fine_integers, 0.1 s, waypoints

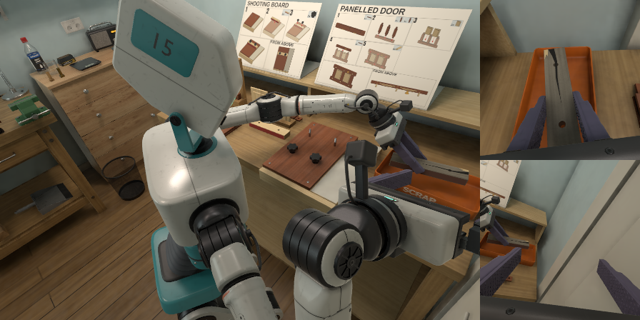R 375 -405 1238, 95 13 -29, 22 -92 33, 128. L 698 -145 943, 42 -58 -70, -81 -58 0, 43. Base. Camera 31 -559 1562, 19 74 -65, 93 -35 -13
37466,-40497,123808,23556,5770,17872,12800,69840,-14470,94283,23215,-11914,9784,4315,0,0,0

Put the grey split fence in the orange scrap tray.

37468,-40475,123802,23556,5770,17873,12800,70192,-13534,91283,23179,-11904,9749,3020,-6,-1,1
